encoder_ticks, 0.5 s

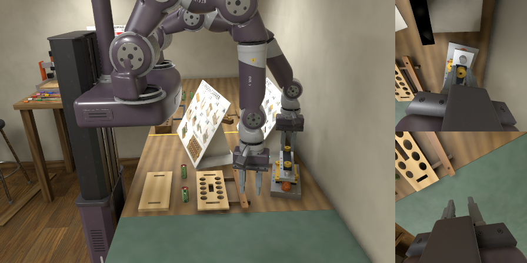R joints 2 30 59 88 3 2 -81, 348 -200 991, 1 0 -100, 97 -25 0, 33. L joints -12 66 23 57 0 33 90, 534 91 978, 0 0 -100, 98 -22 0, 23. Torso joints 957. Base. Camera 213 -952 1488, -1 92 -39, 100 0 -3
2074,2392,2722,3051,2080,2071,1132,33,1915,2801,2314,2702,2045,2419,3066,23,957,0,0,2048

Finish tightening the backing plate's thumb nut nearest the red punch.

2074,2392,2722,3051,2080,2070,1131,33,1913,2799,2316,2705,2042,2414,2782,14,957,0,0,2048
